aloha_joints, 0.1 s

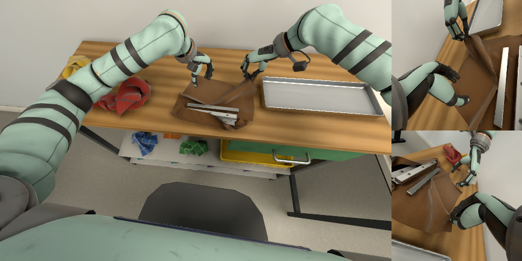R joints 73 52 -56 85 122 -73 -18, 561 -110 917, 0 3 -100, 20 98 3, 0, tips 13 35 102, 17 46 104, 3 45 103. L joints 65 38 -43 99 88 -93 53, 530 49 912, -15 -2 -99, -78 62 10, 44, tips 13 -11 104, 18 -68 105, 3 -68 105. Torso joints 213. Base. Head 8 55. Camera 146 10 1313, 43 8 -90, 14 -99 -2
[1.126, 0.666, -0.748, 1.736, 1.535, -1.619, 0.923, 0.55, 0.013, -0.011, 0.104, 0.018, -0.068, 0.105, 0.003, -0.068, 0.105, 1.279, 0.899, -0.977, 1.481, 2.122, -1.267, -0.308, 0.00, 0.013, 0.035, 0.102, 0.017, 0.046, 0.104, 0.003, 0.045, 0.103, 0.213, 0.000, 0.000, 0.000, 0.138, 0.960]

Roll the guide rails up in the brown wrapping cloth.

[1.103, 0.665, -0.710, 1.698, 1.551, -1.553, 0.676, 0.56, 0.013, -0.010, 0.104, 0.018, -0.067, 0.105, 0.003, -0.068, 0.105, 1.279, 0.899, -0.977, 1.481, 2.122, -1.267, -0.308, 0.00, 0.014, 0.042, 0.100, 0.017, 0.041, 0.102, 0.003, 0.045, 0.103, 0.213, 0.000, 0.000, 0.000, 0.141, 0.960]
